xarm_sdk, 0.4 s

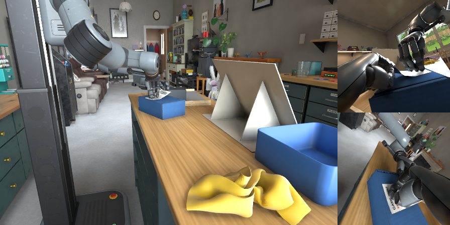R 372 -28 891, 6 18 -98, 28 94 19, 0, tips 15 46 121, 24 51 125, 6 50 124, -13 52 121. L 430 39 878, 7 -79 -61, -45 52 -73, 16, tips 26 -71 104, 29 -102 125, 6 -104 124, -13 -40 66. Base. Camera 194 -1040 1096, 25 93 -27, 97 -26 -1
right.set_servo_cartesian([372.0, -28.0, 891.5, 169.3, 0.3, 163.2])
right.set_gripper_position(0)
right.move_thumb(15.3, 46.4, 121.0)
right.move_index(23.8, 50.7, 124.5)
right.move_middle(5.6, 50.1, 123.6)
right.move_ring(-13.0, 51.8, 120.9)
left.set_servo_cartesian([429.7, 38.7, 877.5, -129.9, -18.5, -160.3])
left.set_gripper_position(138)
left.move_thumb(25.7, -71.3, 104.3)
left.move_index(28.7, -102.2, 124.8)
left.move_middle(5.6, -104.5, 124.5)
left.move_ring(-13.1, -40.4, 66.4)
base.move(0.0, 0.0, 0.0)

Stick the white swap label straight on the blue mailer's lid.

right.set_servo_cartesian([371.8, -28.9, 886.3, 169.6, 0.1, 163.1])
right.move_thumb(23.0, 78.4, 101.2)
right.move_index(21.8, 28.0, 111.6)
right.move_middle(5.6, 39.4, 117.2)
right.move_ring(-13.5, 52.2, 120.9)
left.set_servo_cartesian([432.6, 46.2, 872.4, -146.1, -15.4, -154.7])
left.set_gripper_position(129)
left.move_thumb(25.9, -71.4, 104.2)
left.move_index(28.7, -105.2, 123.8)
left.move_middle(5.6, -104.7, 125.1)
left.move_ring(-13.2, -40.4, 66.5)
